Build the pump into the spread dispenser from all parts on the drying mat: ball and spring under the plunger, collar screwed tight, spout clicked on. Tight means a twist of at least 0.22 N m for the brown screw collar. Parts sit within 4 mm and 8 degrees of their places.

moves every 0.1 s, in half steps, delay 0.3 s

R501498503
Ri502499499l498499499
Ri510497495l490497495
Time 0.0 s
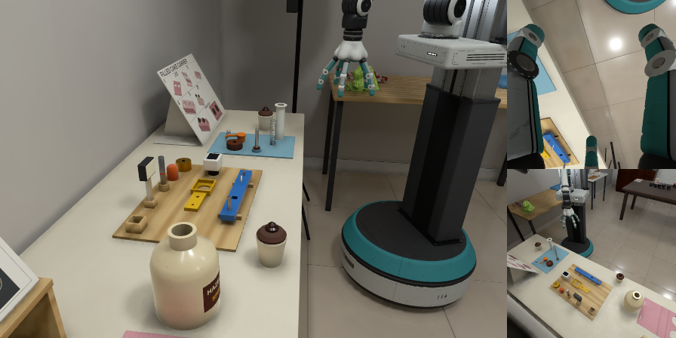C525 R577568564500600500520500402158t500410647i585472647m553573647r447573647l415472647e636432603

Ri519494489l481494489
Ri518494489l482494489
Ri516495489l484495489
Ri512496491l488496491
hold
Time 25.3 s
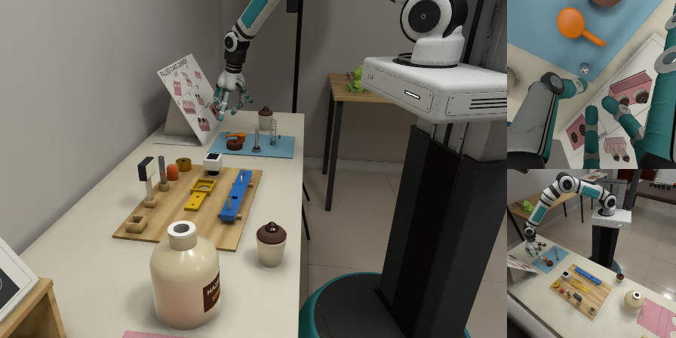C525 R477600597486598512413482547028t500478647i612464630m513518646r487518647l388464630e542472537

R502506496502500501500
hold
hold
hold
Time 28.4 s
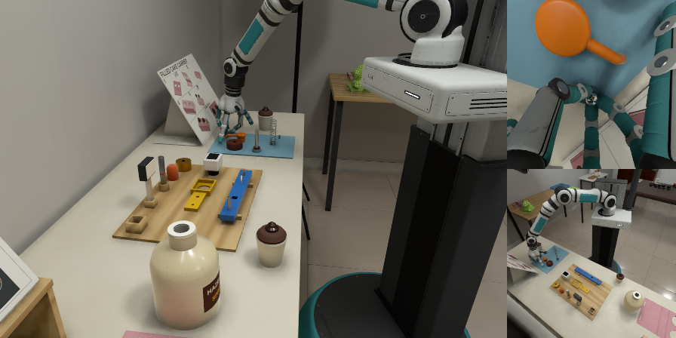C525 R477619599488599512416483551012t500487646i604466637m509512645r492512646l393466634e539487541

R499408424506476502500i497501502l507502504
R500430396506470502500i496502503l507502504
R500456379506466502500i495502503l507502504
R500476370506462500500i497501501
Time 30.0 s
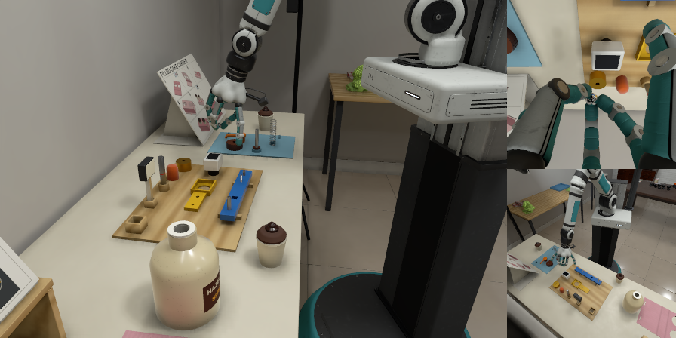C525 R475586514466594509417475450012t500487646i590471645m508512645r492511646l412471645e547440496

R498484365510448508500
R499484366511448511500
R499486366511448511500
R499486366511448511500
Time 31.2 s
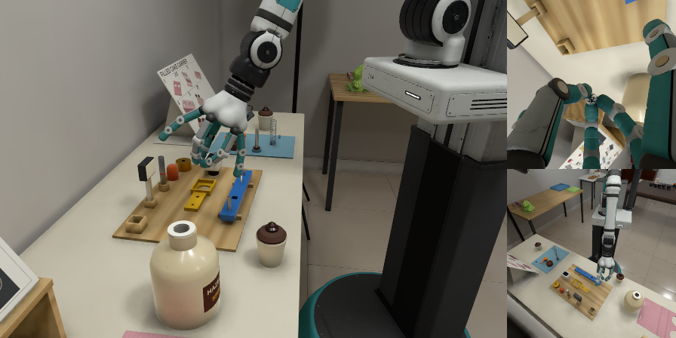C525 R473576430452585481517488402012t500487646i590471645m508512645r492511646l412471645e554436463

R499486372504464510500
R499496383502470510500
R501508399501476507500
R503526436502484505500
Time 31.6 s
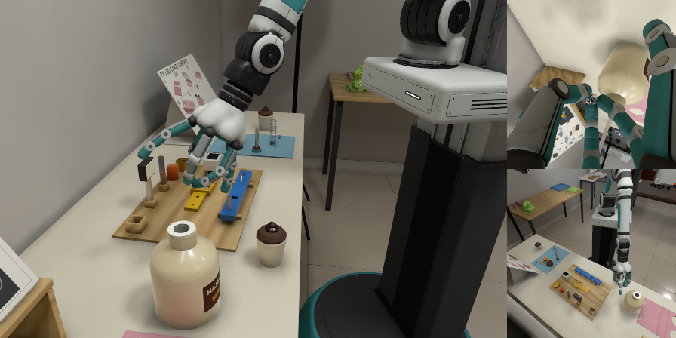C525 R472573402452583471545495411012t500487646i590471645m508512645r492511646l412471645e554440453

R503536473500492504500
R502526496
hold
hold
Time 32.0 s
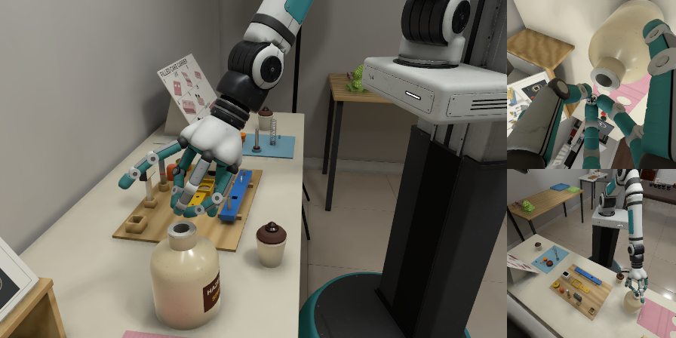C525 R472575381454581464561500421012t500487646i590471645m508512645r492511646l412471645e552446444

hold
hold
R502498505
R501498507
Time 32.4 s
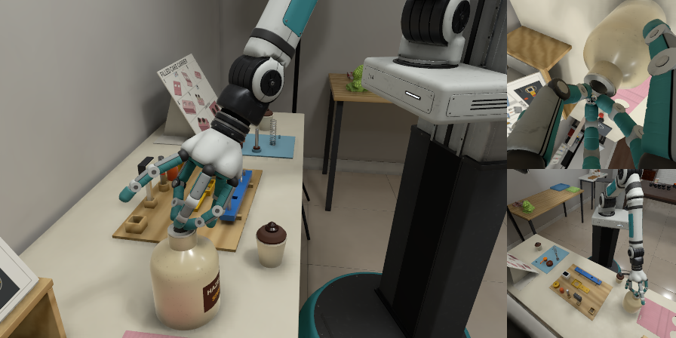C525 R472579380453581464562500421012t500487646i590471645m508512645r492511646l412471645e551448442

hold
hold
hold
Rt500505498m498497498r503496498
R501500503t500501500m500499500r500499500
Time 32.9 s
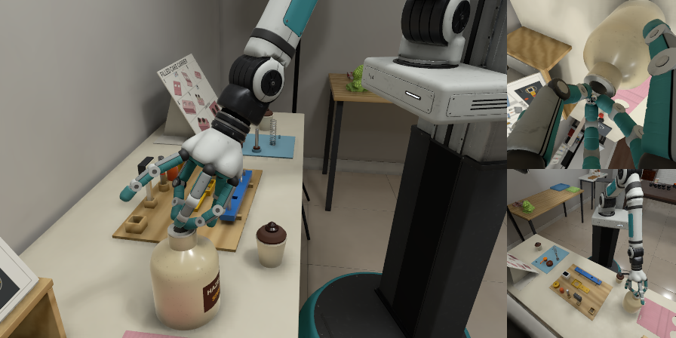C525 R472579381453581464562500421012t500487646i590471645m508512645r492511646l412471645e551448442

Rt500499500m500501500r500501500
Rm500501500r499501500
Rt500499499m501501499
Rr499501499
Rt500497500m502502500r499502500
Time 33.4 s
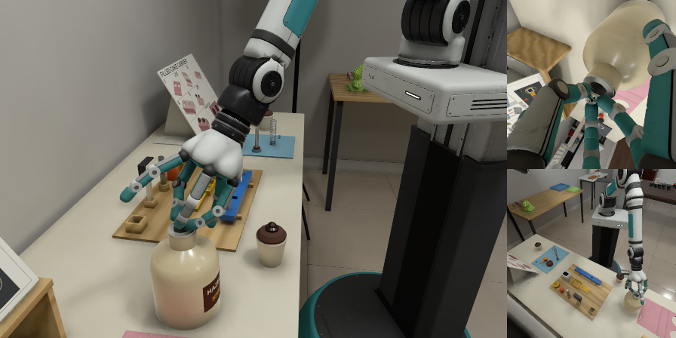C525 R472579381453581464562500421014t500486647i590471645m509512646r491512647l412471645e551448442

Rt500498500r499502500
Rt500498500i507498497r499502500l493498497
Rt500498500i515495492r499501500l485495491
Ri516495490l484495491
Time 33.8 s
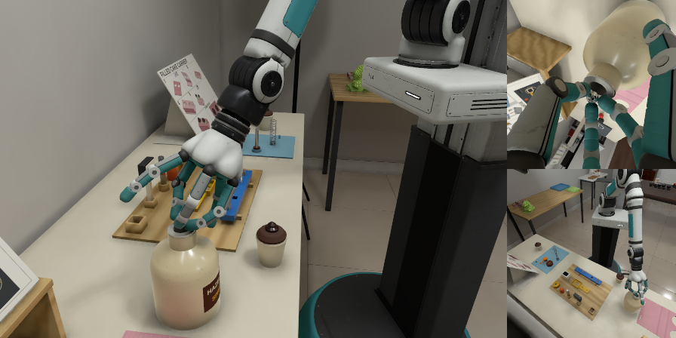C525 R472579381453581464562500421017t500484646i590471645m510513645r490513646l412471645e551448442

Ri511497492m500501501l486495490
Ri505499496l489496492
Ri505498496l495498496
Rl493498494
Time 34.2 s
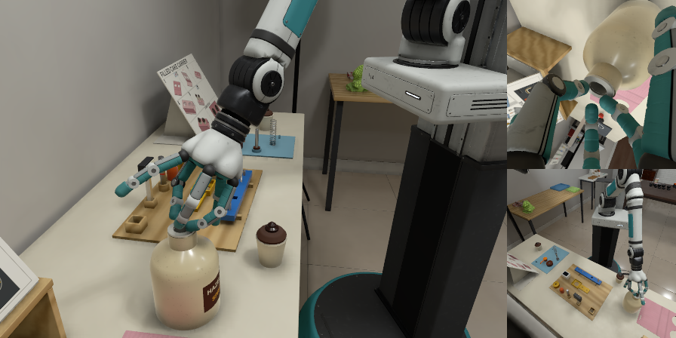C525 R472579381453581464562500421021t500481646i603466638m511515646r489515646l399467639e551448442

Rl496499496
R501496503t500498501i504499496m501501500r499502501
R501482503t500495501i504499496m503504500r496505501l498500498
R500466504t500492500m505506500r495507500l496499496
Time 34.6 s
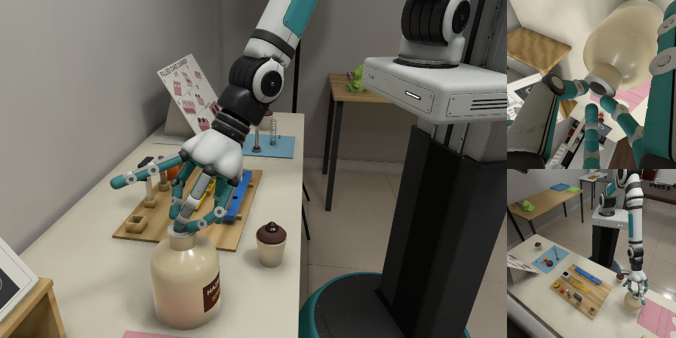C525 R472579381453581464562500421022t500481646i607465634m511516647r489515646l390464632e551448442

R492454525500504500500t500494500m504505500r496505500l496499496
R480450552500510500500
R465468585501516498500
R455492609501520498500
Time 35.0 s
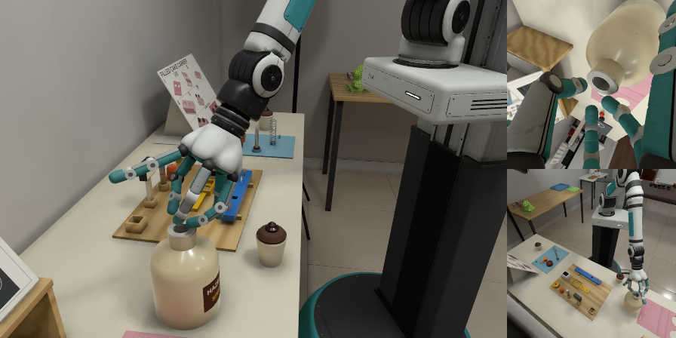C525 R472576381453581464562500421030t500476647i608465633m513519647r487519647l390465632e552446444

R451506623501522498500
R453508628500524500500
R458508632500524500500
R462506634501524498500
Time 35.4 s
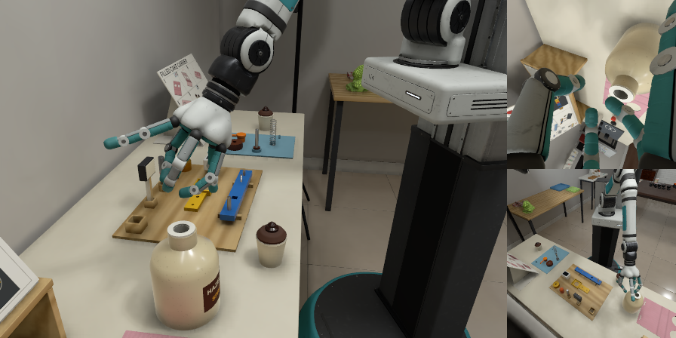C525 R465570397450581469553500415037t500473647i608465633m516522647r484521647l390465632e552442451

R468508634501524498500
R476508637501524498500
R484508638501524498500
R493506638501524498500
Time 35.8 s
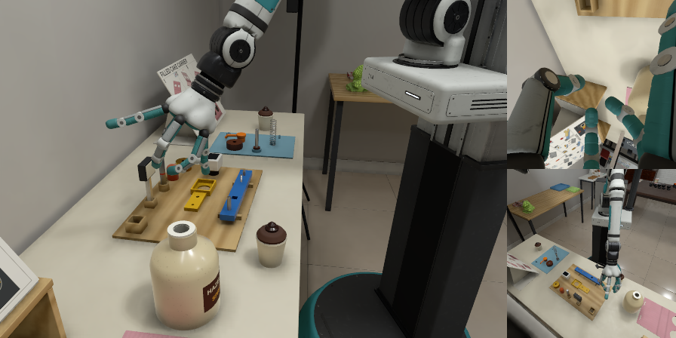C525 R455572423447582478537500407037t500473647i608465633m516522647r484521647l390465632e548441461

R503508638501526498500
R511506636500526500500
R522508635501526498500
R532508632503524499500
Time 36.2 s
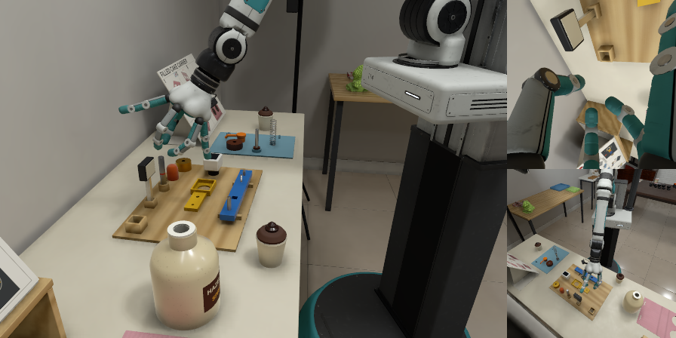C525 R452574448445583487523500403037t500473647i608465633m516522647r484521647l390465632e546441471

R541508630501524498500
R549508628501526498500
R556506625501526498500
R563508619501526498500
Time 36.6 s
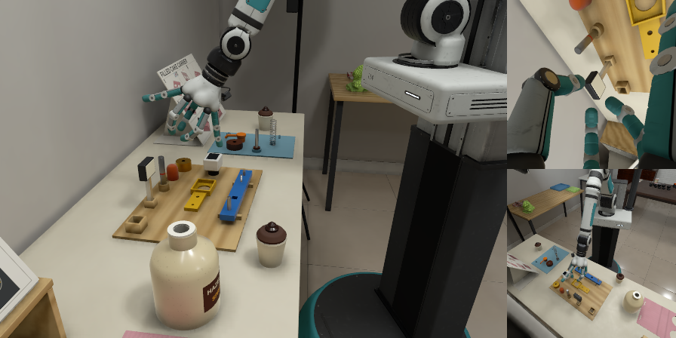C525 R454576476445583497504500400037t500473647i608465633m516522647r484521647l390465632e546439482

R567508616501528498500
R572506614501528498500
R575506611501528498500
R579506608501528498500
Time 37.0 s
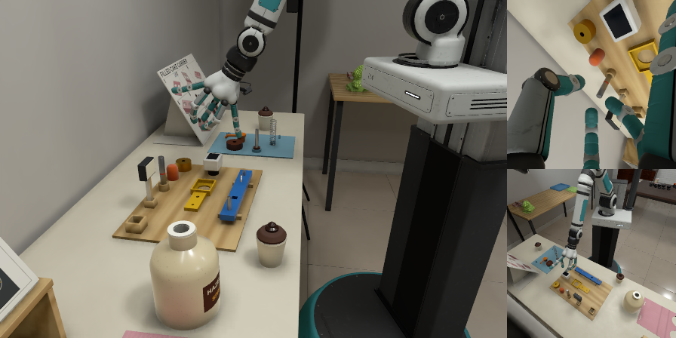C525 R467578506446584509484500401037t500473647i608465633m516522647r484521647l390465632e550437492

R581506607501530498500
R585506604501530498500
R585508602501530498500
R586506601500532500500
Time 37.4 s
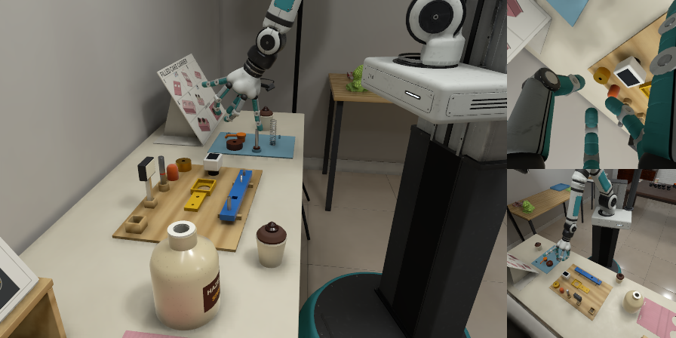C525 R482580530450585519464499407037t500473647i608465633m516522647r484521647l390465632e555435502

R588506601501532498500
R587506599503532499500
R580520589503528499500
R568538576501524498500
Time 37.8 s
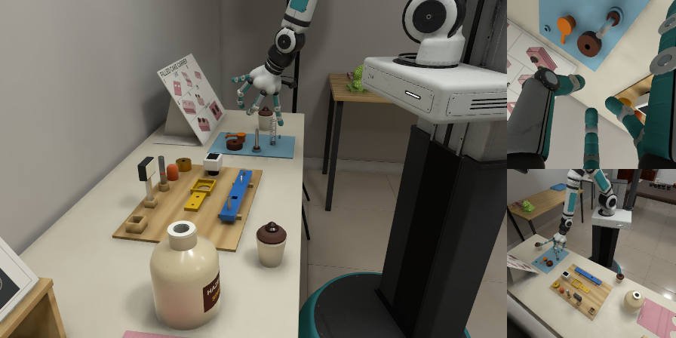C525 R500582552456585529444499417037t500473647i608465633m516522647r484521647l390465632e561435511

R543548548501516498500
R519548521500508500500
R505530504
R501512498
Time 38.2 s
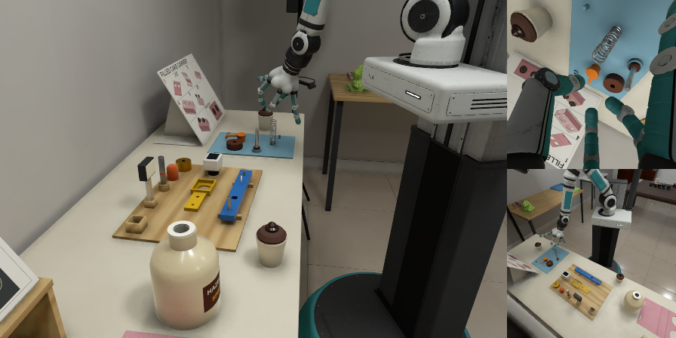C525 R517586572463585537428500430037t500473647i608465633m516522647r484521647l390465632e565438522

hold
hold
hold
hold
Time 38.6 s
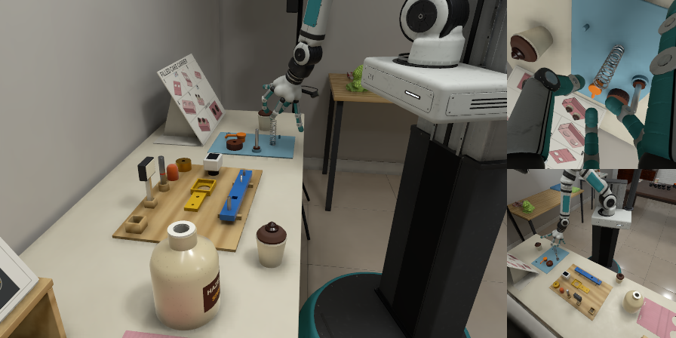C525 R519593575465585538426500433037t500473647i608465633m516522647r484521647l390465632e562443527

R501498498
R500498496
hold
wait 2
R502516501t500503500i505499496m498498500r501498500l497499497
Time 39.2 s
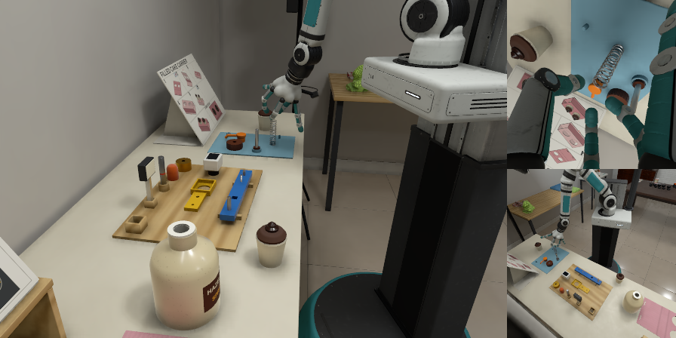C525 R519593574465585539426500433037t500473647i608465633m516522647r484521647l390465632e562443527

R502534501t500504499i504499496m498497499r502497499l498499498
R502544501t500501500i504499496m499499500r501499500l497499497
R501538503t500502499m499499499r501499499
R502528501t500506497i502499498m497495498r503495498l499499499
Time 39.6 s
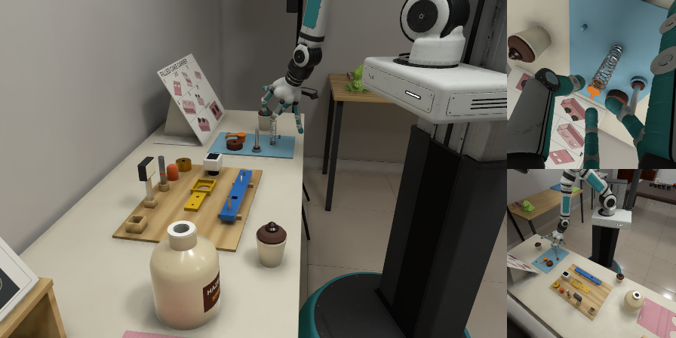C525 R519596574465585538426500433035t500475647i609465633m515521647r485521647l390465632e561444528

R501514498t500503500i504499496m499498500r501498500l497499497
R501504498t500504501m497496501r503496501
Rt500505502m496495501r504495501
Rt500503501m498497501r503497501
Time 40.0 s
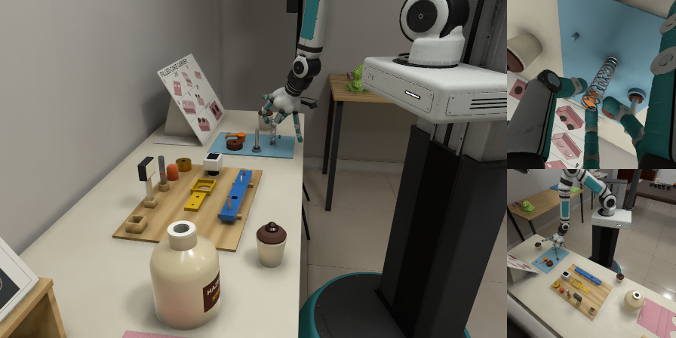C525 R519603575465585538426500433027t500479645i609465633m513518645r487518645l390464632e557450533

Rt500501500r502498500
Rt500506496i503499497m497496497r504496497l499500499
Rt500512493i500499500m493491494r507491494l502501502
Rt500516490i497501503m491488491r509488491l505501504
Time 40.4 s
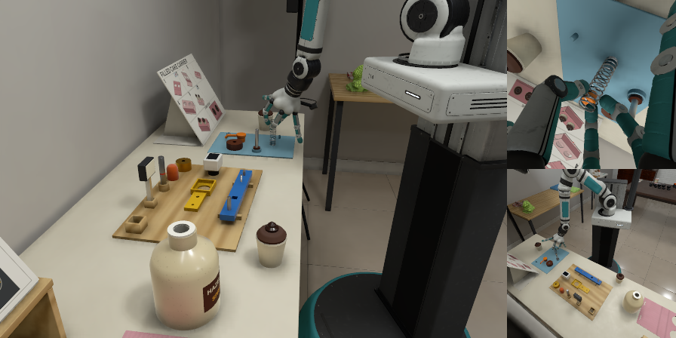C525 R519603574465585539426500433021t500482647i609465633m511515647r489515648l389464631e557451533

Rt500515491i495502504m492489492r507488492l507502505
R501496498i494502505r507488492l507502505
R501482498t500515492i495502504m492489493l506502505
R501462498i495501504l506502504
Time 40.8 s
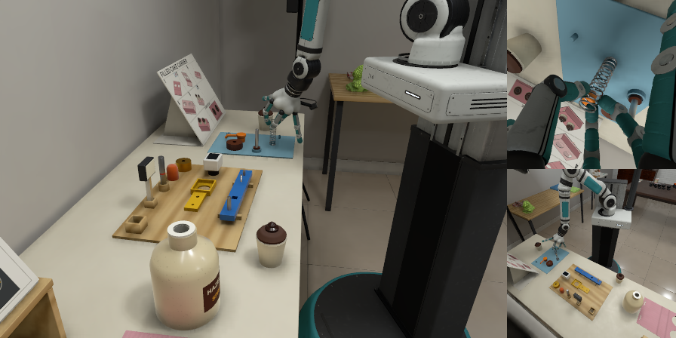C525 R519604574465585538426500433018t500483646i607465634m510514646r490514646l393465634e557451533

R498436495i497501502l506502504
R489416485500496500500
R470406464500488500500m493489493r507489493l504501502
R450410443501482498500
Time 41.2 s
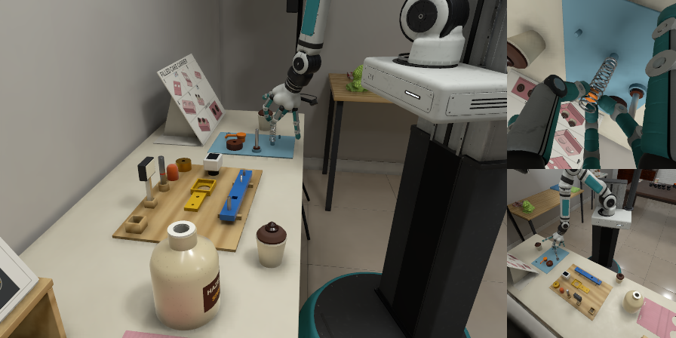C525 R519598574465585539426500433018t500483646i601467639m510514646r490514646l401468640e558448531

R434430423501476498500t500516491i502499498l504501502
R423452410498472499500l504501502
R418472405498470499500
R417482403498470499500
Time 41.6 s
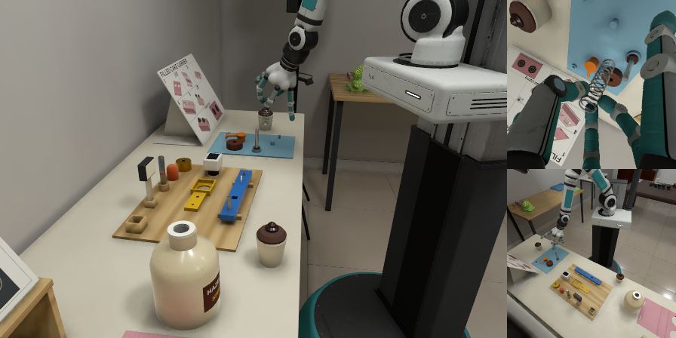C525 R513581567462585536431500427018t500483646i597469642m510514646r490514646l405469643e566435517

R416488400497470501500r506489493l502501501
R417486398499470502500
R420488395500470500500
R421486394498470499500
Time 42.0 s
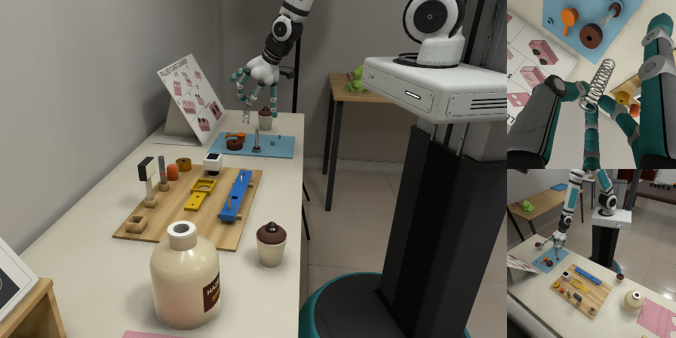C525 R494574545456586526450501413018t500483646i595469643m510514646r490514646l409470644e565431505

R424486391498472499500
R427486388498472499500
R431486385498474499500
R434486382500474500500
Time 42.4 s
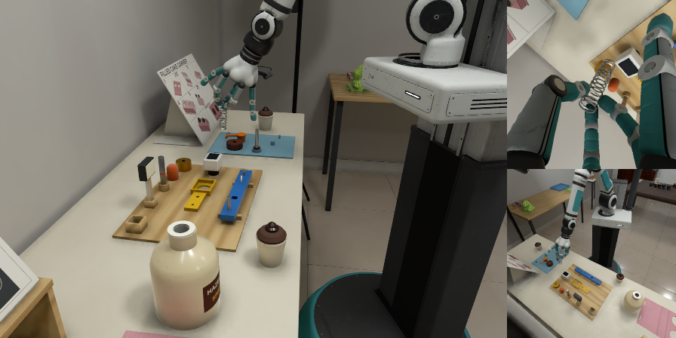C525 R477571523452586516470501405018t500483646i595469643m510514646r490514646l410471645e560431497

R440484378500474500500
R448484375498474499500
R455484373498476499500
R461484374498476499500
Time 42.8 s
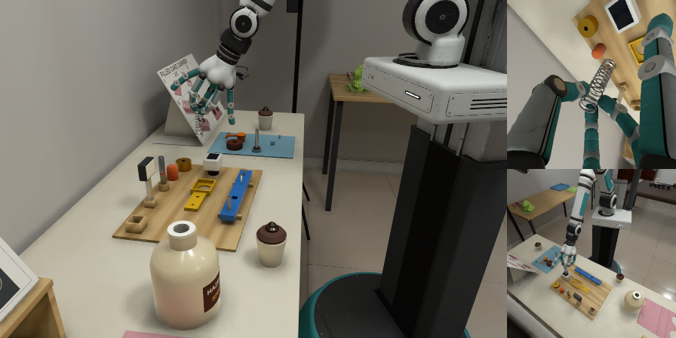C525 R462568499451587506489500401018t500483646i595469643m510514646r490514646l410471645e555433489

R470482373500476500500
R481482373500476500500m494488494r506488494l501500500
R490482372498476499500
R499482372498476499500
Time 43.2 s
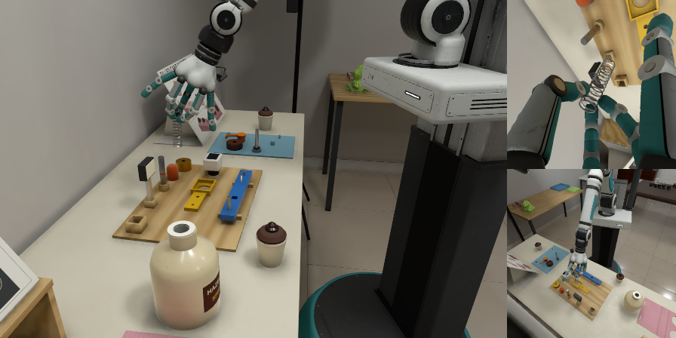C525 R453565472452587497507500400018t500483646i595469643m510514646r490514646l410471645e552435480

R508482371498476499500
R516482372498476499500
R525482376499476497500
R531480379501476498500
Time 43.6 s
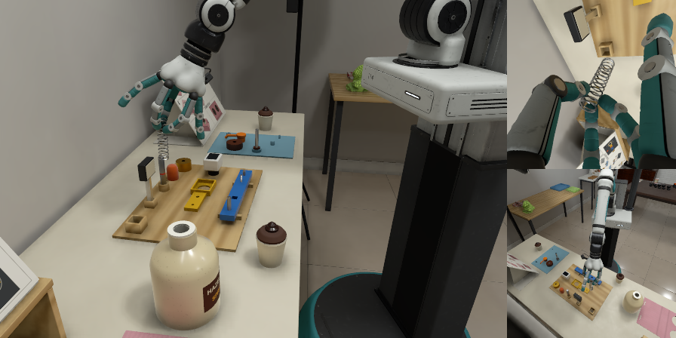C525 R451562444453588489524501403018t500483646i595469643m510514646r490514646l411471645e552436471

R537480379500476500500
R543482379498476499500
R547482381498476499500
R547484385498476499500
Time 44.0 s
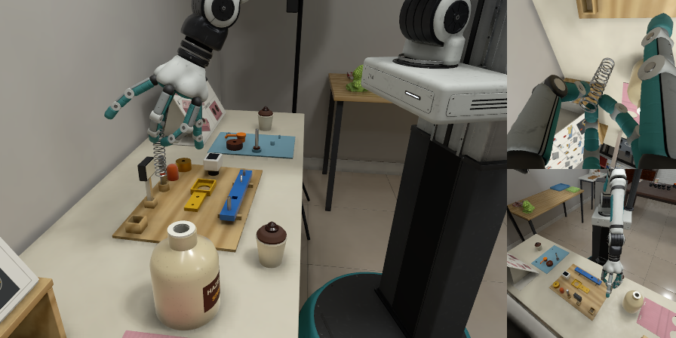C525 R457558416457588482541501409018t500483646i595469643m510514646r490514646l411471645e554436462

R545496395498478499500
R541508411498482499500
R527526444
R514536478500496500500
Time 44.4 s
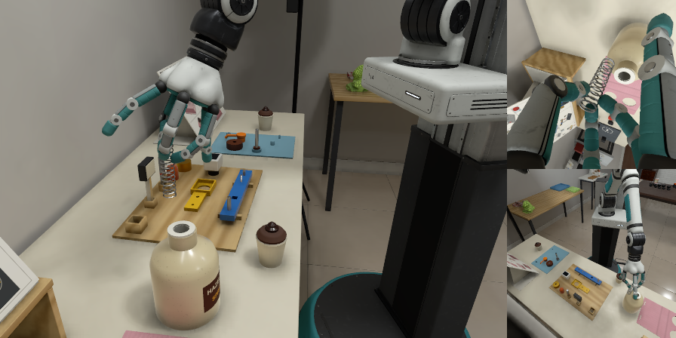C525 R465555394461589475554500416018t500483646i595469643m510514646r490514646l411471645e558437454

R503524497
R501506503498498499500
hold
hold
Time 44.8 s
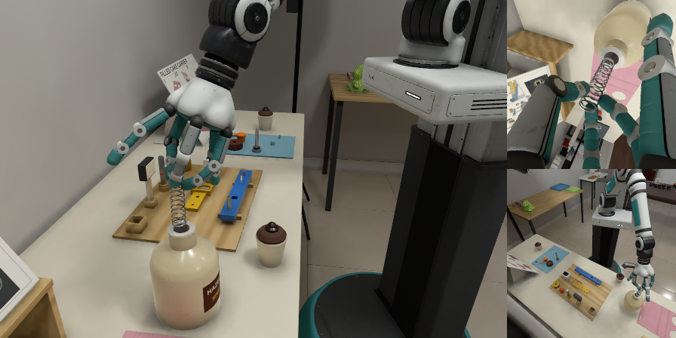C525 R471561380463589472561501421018t500483646i595469643m510514646r490514646l411471645e557441447

R503500503503498499500m493488493r505487493
R503504503506496496500
R503504503
R503504503503498499500
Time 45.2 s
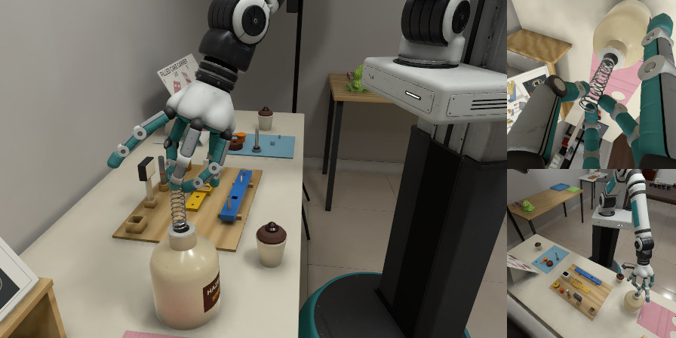C525 R471562380464589471562500421018t500483646i595469643m510514646r490514646l411471645e556441447

R502506505
R501508503
R501504503
hold
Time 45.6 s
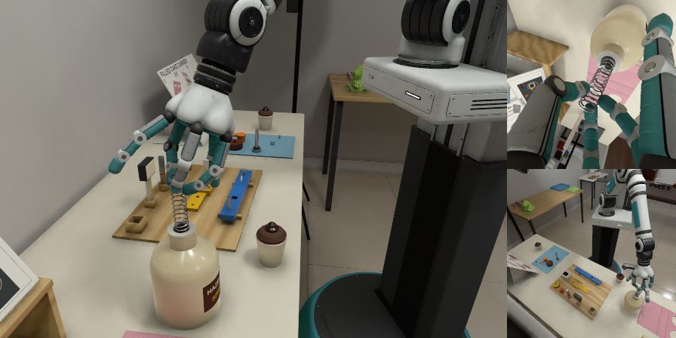C525 R472563380466590474563501423018t500483646i595469643m510514646r489513646l411471645e556442446

hold
R503514503
R503532503499500502500
R505550504499498502500m496489494r508489493
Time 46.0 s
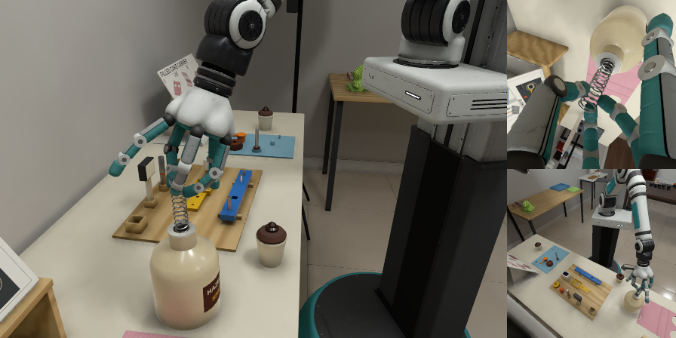C525 R472564381466590474563501423018t500483646i595469643m510514646r489513646l411471645e555442446

R505560504501496503500m499490495r511489491
R505558504m501491497r513489491
R505550504500498500500t500512493i504499497m500494498r509491493
R507534505t500505498i501500499m500498500r503496498
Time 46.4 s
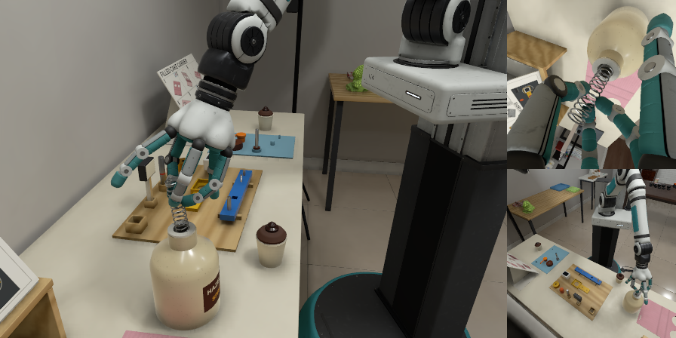C525 R471570380465589473564502423017t500483646i595469643m506513644r486513647l411471645e553444444

R505520504t500499500i501500500m500502500r497499500
Rt500497501r497499500
Rm500504501r497499500
Rt500498500m501503501r498499500
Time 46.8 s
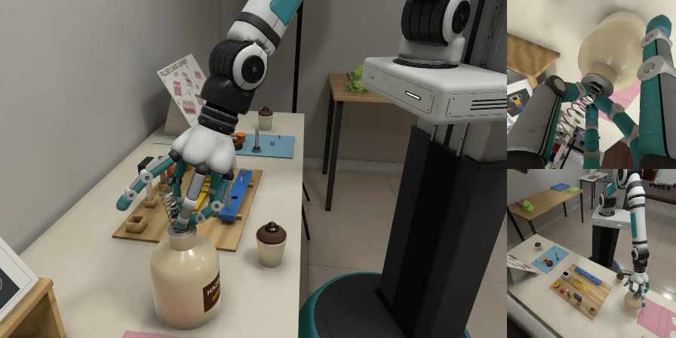C525 R472578381465590473565502424015t500484646i593470644m507510644r489516647l411471645e550449442

Rt500496500i504499498m503504501r497501500l496499498
Rt500495500i503499498r496503500
Rl496499498
Ri507498495m503502501r500502500l490497494
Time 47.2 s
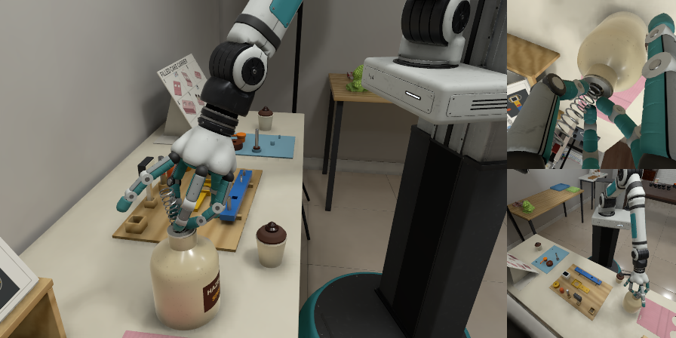C525 R472579381465590473565502424021t500481646i595469643m507514644r486516647l411471645e550449442

Ri509497493m503502501r502501499l488496493
Ri514495489m503502501l488496492
Rm503502501r502500499l490497492
R502496505i508497494l491497493
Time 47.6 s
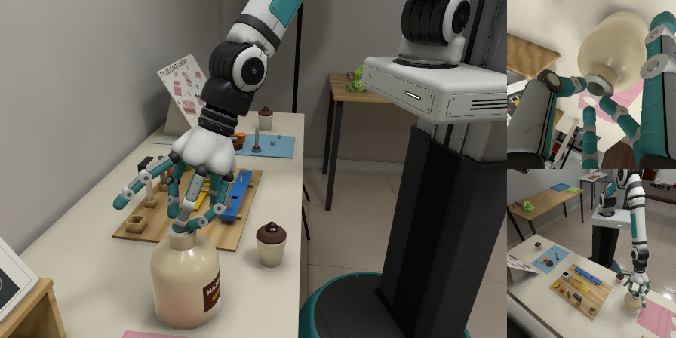C525 R472579381465589473565502424030t500476646i598468641m510517645r483519647l403469641e550449442

Ri504499496
R502498505i504499496l496499497
Rl499500499
hold
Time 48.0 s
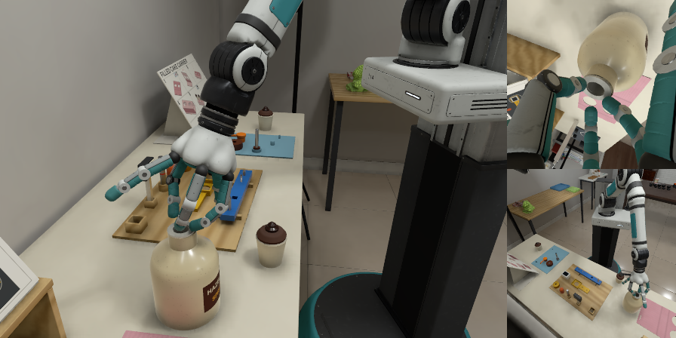C525 R472579381465589473565502424031t500476646i609464633m513519646r486519646l390464631e550449442

Rl499500499
R501488503r501500500
R501474503t500505498i499500502m498497498r503497498l499499499
R503458514t500501500i501500500m500499500r501500500l498499498
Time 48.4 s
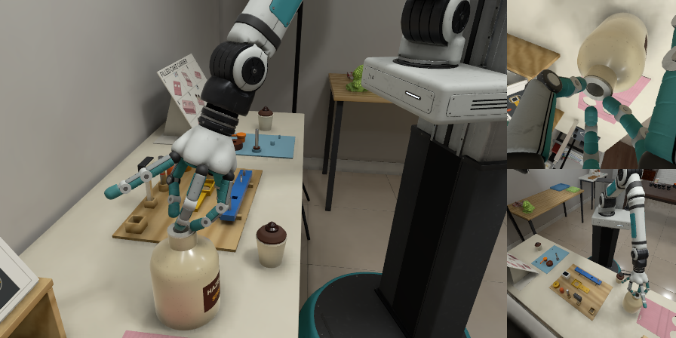C525 R472579381465589473565502424031t500476646i612464629m513519646r486519646l389464631e550449442

R508448534500504500500t500503499i499500501m499498499r502498499
R514458564500508500500t500507496i497501503m496494497r504495497l501501501
R520484599499514502500t500513493i494502505m493490494r507490494l505502504
R524504620499518502500t500498501i501500499m501502501r499502501l499500499
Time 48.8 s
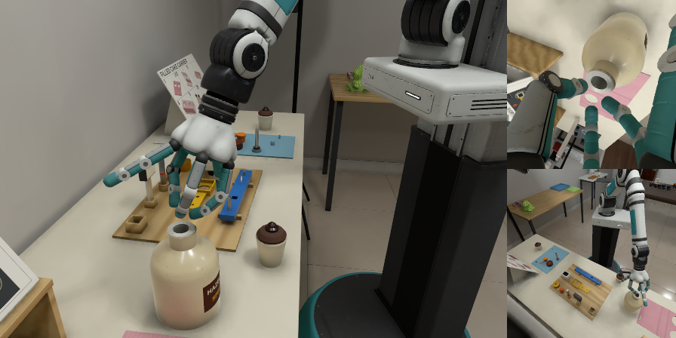C525 R472573383465589473565502424027t500479646i613464630m513518646r487518646l389464630e552446444

R525512627499518502500t500498502i501500499m501501501r499501501l498499498
R525512627499520502500t500491505i504499496m505506504r495506504
R524512629498522499500l496499496
R524510629498522499500t500496502m502503502l496499496
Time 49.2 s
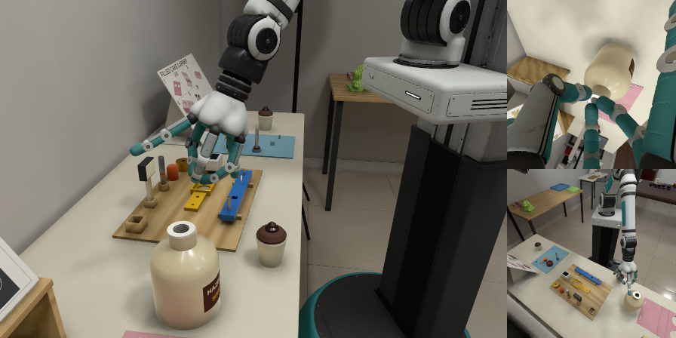C525 R476570404461589476556502417016t500484643i610464632m510513643r491513643l393465634e557438453

R524510631499524502500
R523510633499526502500l498499498
R523512633499528502500
R523512633499528502500
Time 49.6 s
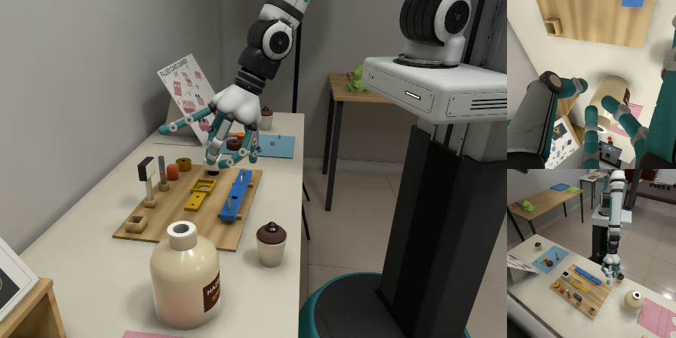C525 R481573431457588482542502409027t500478646i612464629m513517646r487517646l391465633e559433463

R523512633501530503500l496499496
R525512632501532503500
R525512632501532503500
R524510631499534502500l498499498
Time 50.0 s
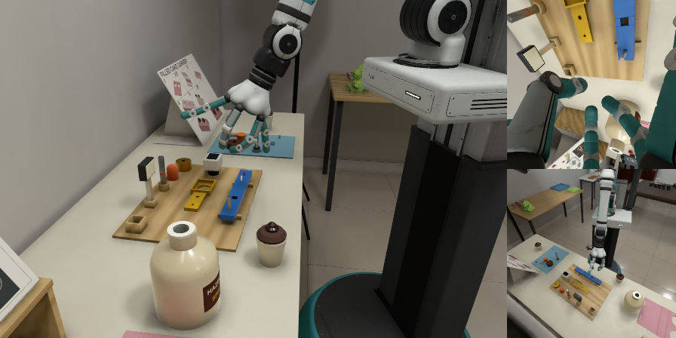C525 R486576458453587489523501403028t500478647i612464629m513518646r487517646l392465633e560430473

R524510629499536502500
R524512629501536503500
R524512629503536503500
R524512629502536501500l496499496
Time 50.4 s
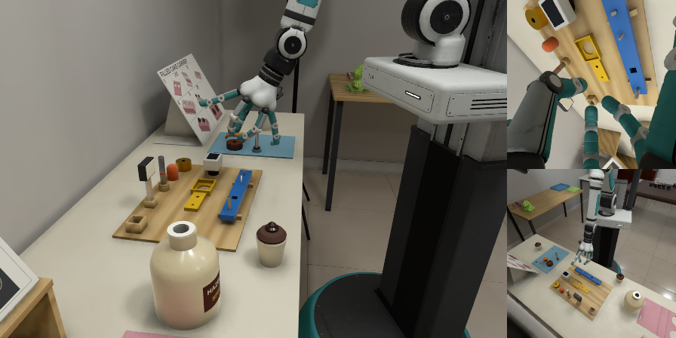C525 R491579485450587500500500400028t500478647i612464629m513518646r487517646l392465633e560430483

R525512627502536501500
R524512629501534503500
R524512629501534503500l494498494
R523512628502534501500
